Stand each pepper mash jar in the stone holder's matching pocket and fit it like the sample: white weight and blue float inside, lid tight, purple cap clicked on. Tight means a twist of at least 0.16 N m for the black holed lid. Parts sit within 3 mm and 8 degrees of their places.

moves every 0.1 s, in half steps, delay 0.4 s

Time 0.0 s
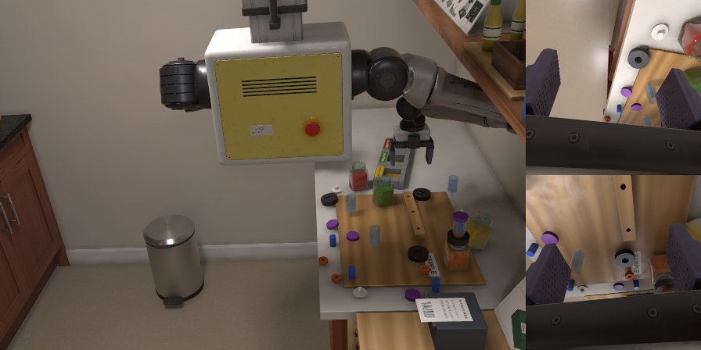C530 R592702611500600500600500495094e648643553 L513694675500600500600500495094e437648644

hold
B500500498
B500500493
B501500485
B501500477
B501500469
B501500462
B502500455
B502500449
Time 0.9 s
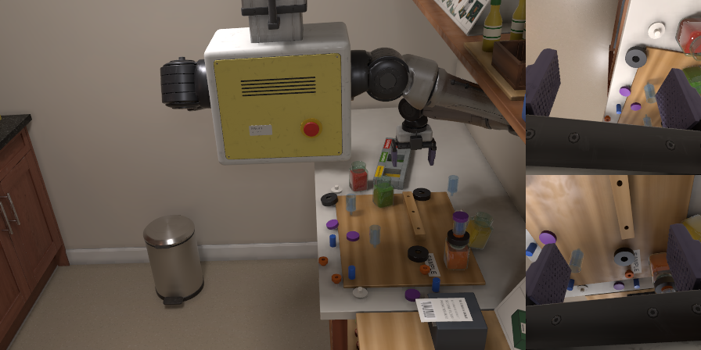C530 R594702609500600500600500492094e649643550 L517694674500600500600500492094e439648646

B502500443
B502501437
B503501431
B503501426
B503501422
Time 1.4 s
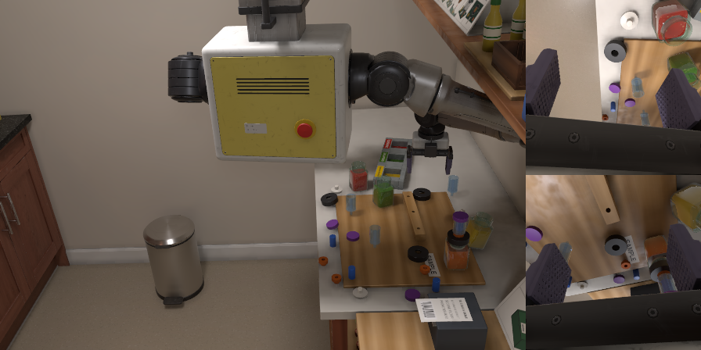C530 R603702595500600500597500477094e648643530 L537693671500600500597500477094e454648654

B503501419
B504501416
B504502415
B503502413
B503502412
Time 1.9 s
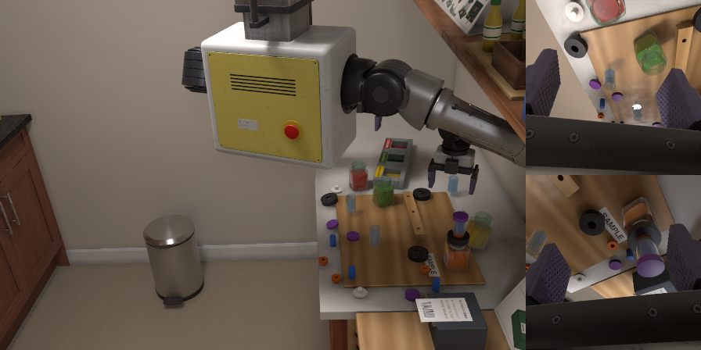C530 R612702568500600500588500453094e639643495 L568694659500600500588500452094e483648664

B503502412
B503503412
B503503414
B503503416
B502503418
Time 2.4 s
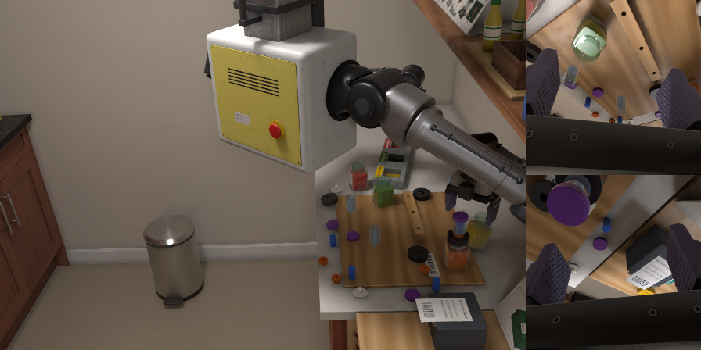C530 R613702535500600500569500428094e617643458 L599694635500600500569500428094e519648666

B502503422
B502502426
B501502431
B500502436
B501502441
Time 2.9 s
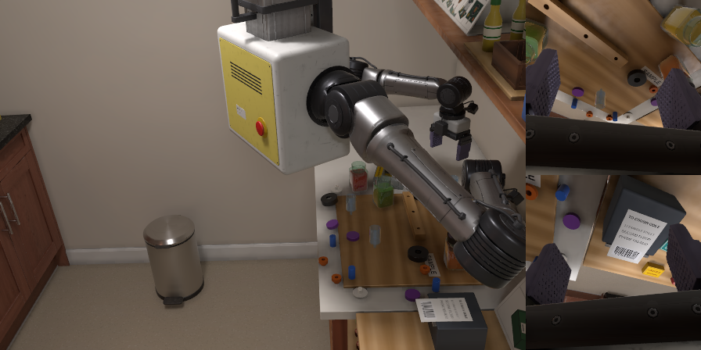C530 R603702504500600500544500410094e583643429 L620694604500600500544500410094e554648657

B501502446
B501502454
B500502461
B500501468
B500501475
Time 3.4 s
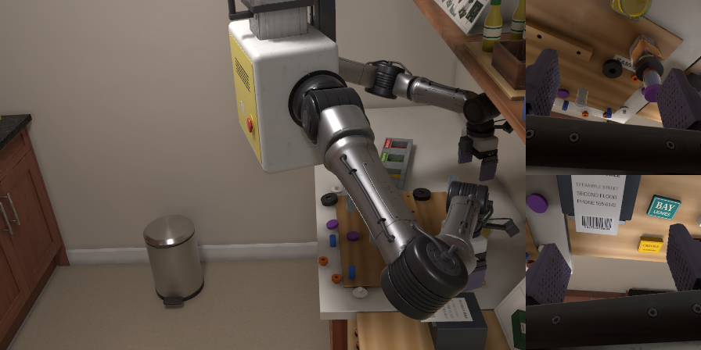C530 R589702483500600500522500402094e551643414 L629694576500600500522500402094e578648643

B500500483
B500500491
hold
hold
hold
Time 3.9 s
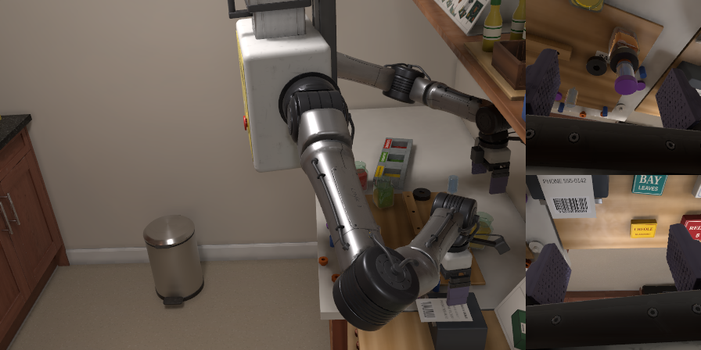C530 R580702474500600500510500400094e531643410 L631693561500600500509500400094e590648633

hold
hold
L487506520
L471512541500498500488
L454522569
L444526585500496500500
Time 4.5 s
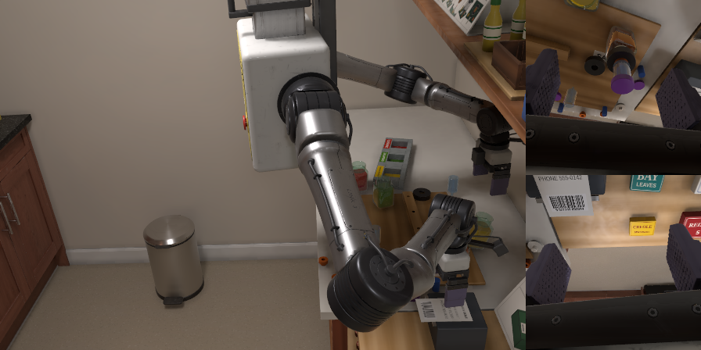C530 R579702473500600500509500400094e529643409 L631694560500600500509500400094e591648631

L435530599
L430530603501496502500
L430532603e433504604
L430532603500496500500e428496599
L431532605500496500500
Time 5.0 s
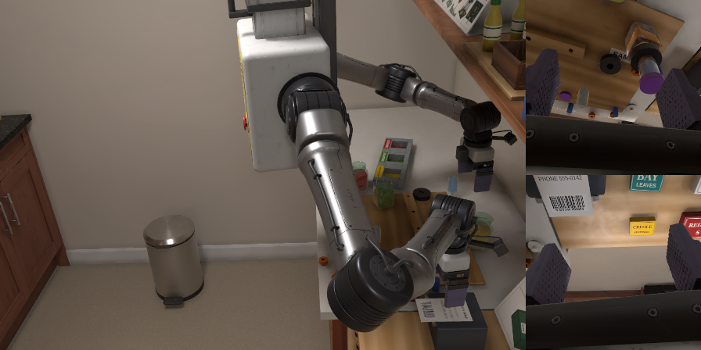C530 R579702473500600500509500400094e529643409 L623697572500600500510500401091e585652645

L429532606
L430532603501496502500
L430532603
L430532603500496500500
L431532605500496500500
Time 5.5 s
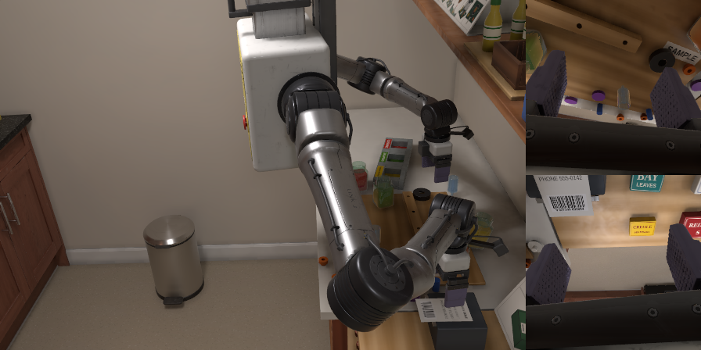C530 R579702473500600500509500400094e529643409 L605705599501600500513500401082e567653672

L431532605500496500500
L430532603500496500500
L428530604
L430530603501496502500
L436530598
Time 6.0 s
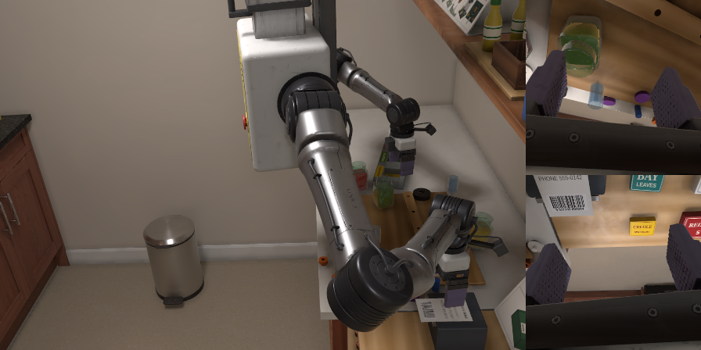C530 R579702473500600500509500400094e529643409 L587714626500600500516500401082e542647692

L443530588500496500500
L455526567
L468520544
L485512520
L495504509
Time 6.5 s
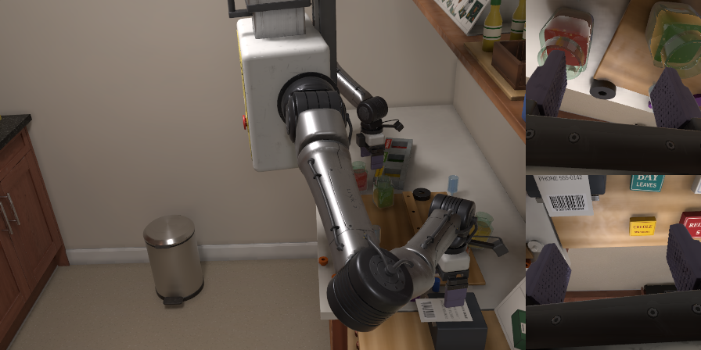C530 R579702473500600500509500400094e529643409 L569722653500600500519500402082e519634703

hold
hold
L501520497500502500500
L500540496500504500500
L500554496500504500500e522530491
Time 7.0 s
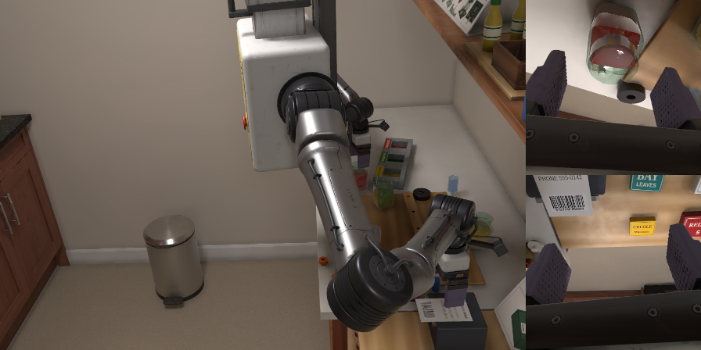C530 R579702473500600500509500400094e529643410 L562726663500600500521500402082e513629705

L500556500
L503550501
L497544499500500500492
L499526498
hold
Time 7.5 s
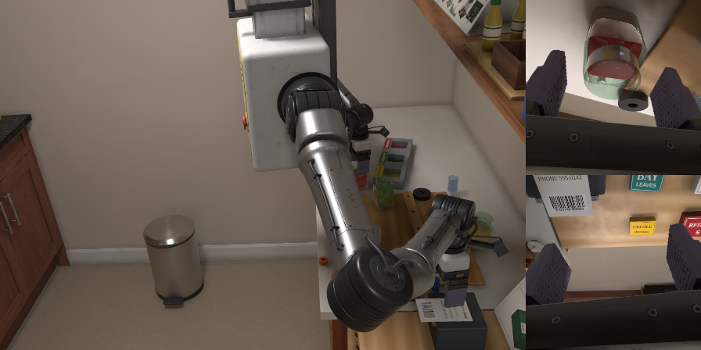C530 R579702473500600500509500400094e529643410 L562733663500600500519500402082e515633704

hold
L501500502500500500492
L500500500
L500500500500500500492
hold
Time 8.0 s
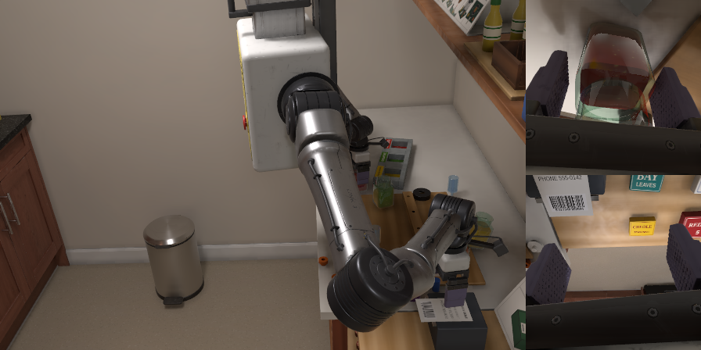C530 R579702473500600500509500400094e529643410 L562742663500600500518500402074e518639702

L500500500500500500492
hold
hold
hold
L500496500500500500492
